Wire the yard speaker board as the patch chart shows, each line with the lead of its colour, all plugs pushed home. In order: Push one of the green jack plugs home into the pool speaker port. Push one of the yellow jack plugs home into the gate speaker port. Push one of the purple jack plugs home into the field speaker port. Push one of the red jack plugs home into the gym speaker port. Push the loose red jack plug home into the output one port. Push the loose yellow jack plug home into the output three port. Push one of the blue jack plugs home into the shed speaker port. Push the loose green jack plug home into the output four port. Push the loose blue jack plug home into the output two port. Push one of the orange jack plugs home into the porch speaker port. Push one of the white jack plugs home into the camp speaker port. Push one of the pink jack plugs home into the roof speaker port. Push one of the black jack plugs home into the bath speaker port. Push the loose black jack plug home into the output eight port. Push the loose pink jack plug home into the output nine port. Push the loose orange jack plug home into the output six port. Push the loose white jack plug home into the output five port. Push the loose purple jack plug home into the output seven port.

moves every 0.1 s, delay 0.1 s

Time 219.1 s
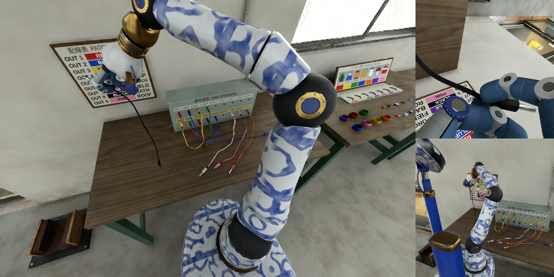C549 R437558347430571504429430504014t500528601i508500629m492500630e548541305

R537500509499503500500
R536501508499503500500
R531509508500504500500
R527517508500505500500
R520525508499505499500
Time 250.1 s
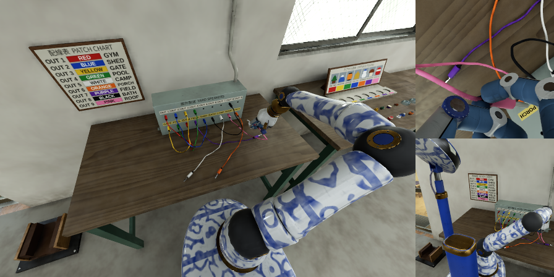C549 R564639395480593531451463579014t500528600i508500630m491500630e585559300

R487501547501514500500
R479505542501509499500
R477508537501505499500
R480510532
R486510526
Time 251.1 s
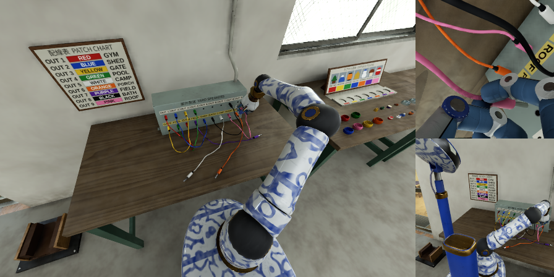C549 R553645426487593535467463587014t500528600i508500630m491500630e574569325

R497496507501502500500
R494492515502504500500
R495496515501503500500
R500502511
R501503508
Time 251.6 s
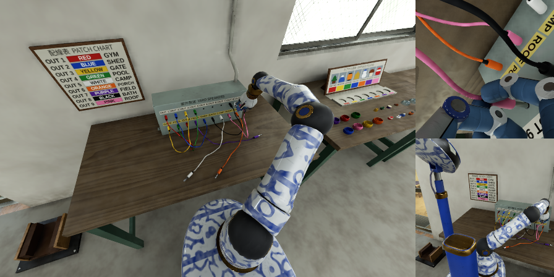C549 R551643431488592536471462588014t500528600i508500630m491500630e570571329

R500502506
R498500505
R498498505
hold
hold
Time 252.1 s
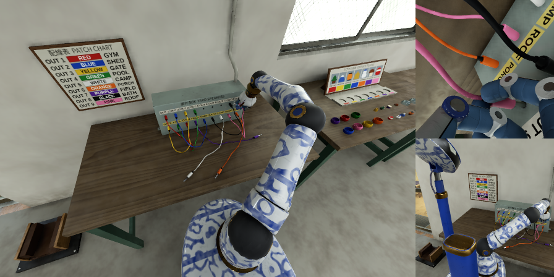C549 R551644434488592536471462588014t500528600i508500630m491500630e569573331

hold
R497499506504500501500
R495500513507501502500
R495500516508501503500
R494501518508500503500
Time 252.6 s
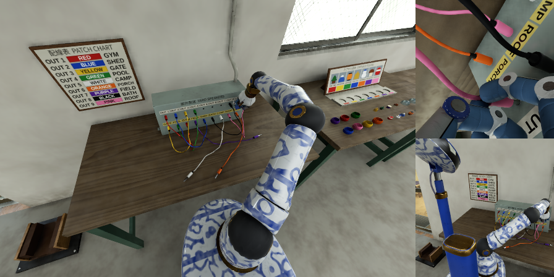C549 R550643438487590542472456585014t500528600i508498629m491498629e569573332

R494500518508500503500i488503495m513503494
R493501518507500502500i492505498m512506495
R495500512505500501500
Rt500500501i491506498m513507495
Rm509505498
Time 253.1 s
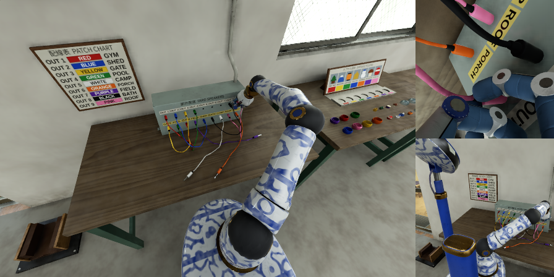C549 R548643443484584552475446580019t500528600i509492625m492492625e570575332

Rt500500502m508505498
Rt500490515i499510508m501512508
R497501503t500463530i505516511m495518511
R498501499t500459527i511522511m489523511
R499502497i512523509m488525509
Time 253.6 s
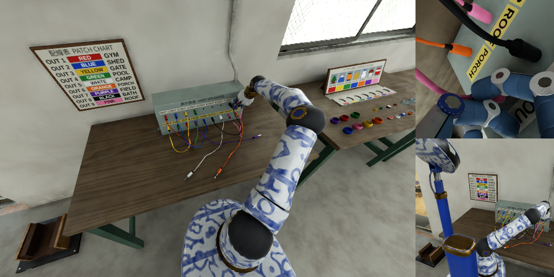C549 R549642443484583553475445580012t500514616i512493629m488493629e571573331

R499505497t500471514i507520504m492522505e505501497
R503497495t500474512i500504499m499504500
R505486493500499500500t500476511i497497498m503496498
R500481483499492498500t500480508m504494497
R494481473497485495500i498496498m503496498
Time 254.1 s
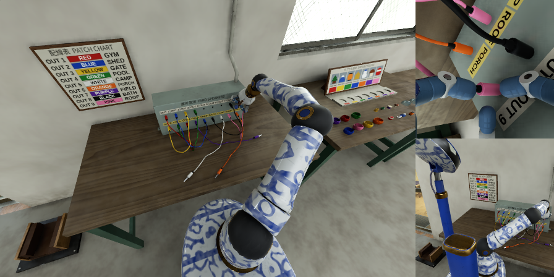C549 R549638438483584552472445579030t500474635i518512634m482512634e573569326

R489491467496478492500t500507499m502498499
R486503464495474492500t500512497i499499499
R484508462496472492500t500512497
R483509461497471492500e514501487
R483509461498471492500t500503499e514503487
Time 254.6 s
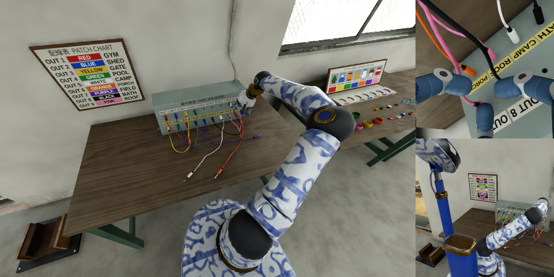C549 R542636419476589538434456560022t500480634i516509632m484509633e579566317

R484510461498471493500
R483510461498470494500
R483510461499470495500
R483511461499470497500
R483511461498470497500
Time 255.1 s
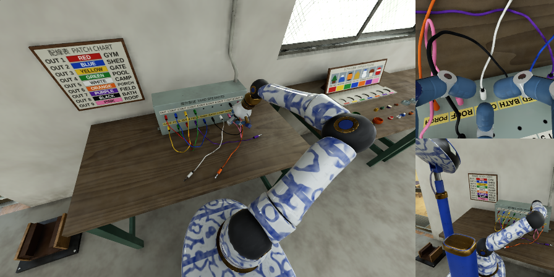C549 R533641398470593523407466516020t500482633i516509632m485509633e586567311

R483512461498470498500e513513497
R482512461498470499500e513515499
R483512462497470499500e509515503
R482513462496470499500
R482513463494470499500
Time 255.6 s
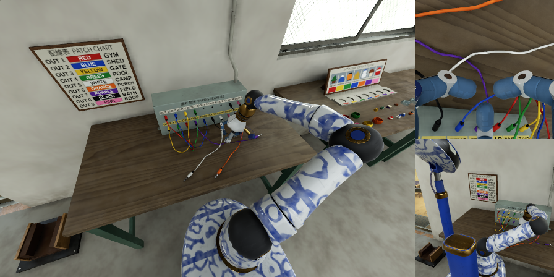C549 R523647376466594502412468464020t500482633i516509632m485509633e591574310

R483513463493470499500
R482513463493470499500
R482514464494471499500
R484519467494474498500e492514521
R486525472495478497500e491516522
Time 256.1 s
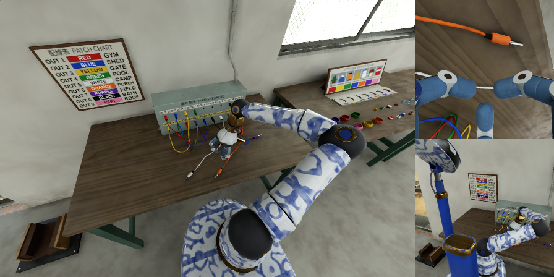C549 R514655355474593475443464426020t500482633i516509632m485509633e589581319

R491526483497486498500
R496522493499494499500
R500513498
R500504500500500500500
hold
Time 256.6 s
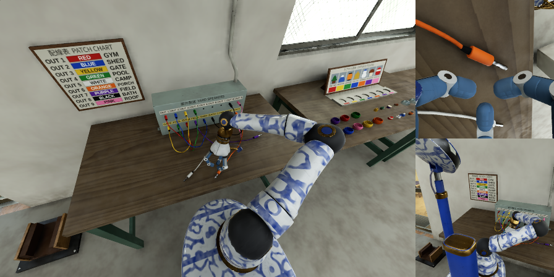C549 R511666348482593467456462419020t500482633i516509632m485509633e586585325

R500499500
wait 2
Rt500509506
Rt500515500
Rt500520490
Rt500521487
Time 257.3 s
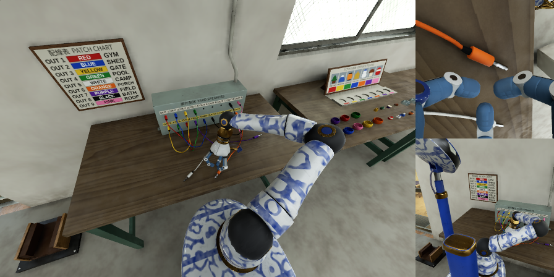C549 R511665348482593467456462419013t500492636i516509632m485509633e586585324

Rt500520485
Rt500518483
Rt500516482
Rt500514483
Rt500509489
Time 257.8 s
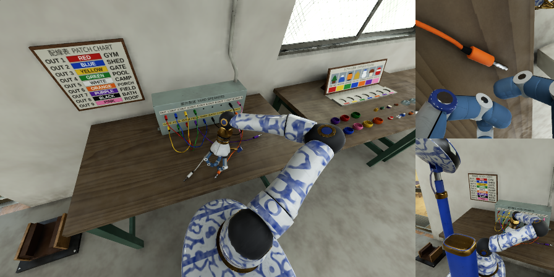C549 R511665348482593467456462419023t500521610i516509632m485509633e586585324

hold
hold
R506504502
R512509505
R515511507t500500501
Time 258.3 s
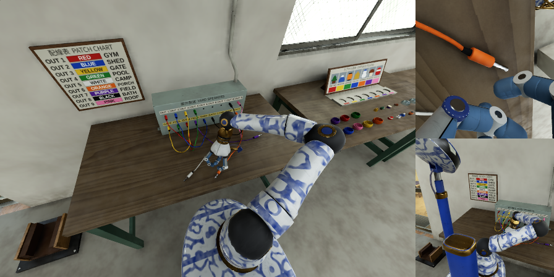C549 R513667349482593467456462419027t500528601i516509632m485509633e588586324

R516513507
R513514505
R508514503500499500500
R504513502t500500498
R501511501
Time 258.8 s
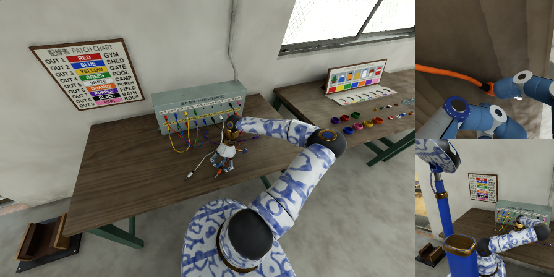C549 R519673352482592467456462418027t500528603i516509632m485509633e590590323

R500506500
hold
hold
Rt500500501i493496502m507495502
Ri491495499m509495499
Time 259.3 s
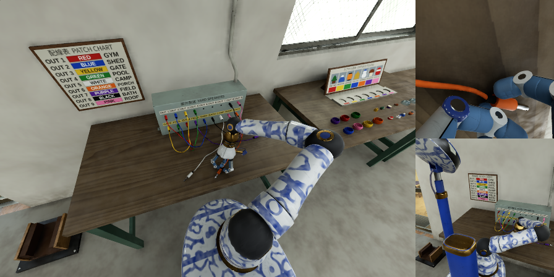C549 R519676352482593467456462418027t500528600i516509632m485509633e590591324

Rt500500502i489494496m511494495
Ri488493492m512492490
Ri488493490m512493489
Rt500500498i487495488m513494488
Rm513497490
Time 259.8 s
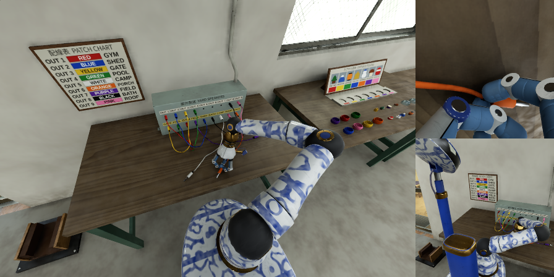C549 R519676352482593467456462418014t500528603i508501630m491501630e590591324

Ri487499491m513499491
hold
hold
R500490502500503500500e502498497
R501480504500506500500
R503472505500511500500
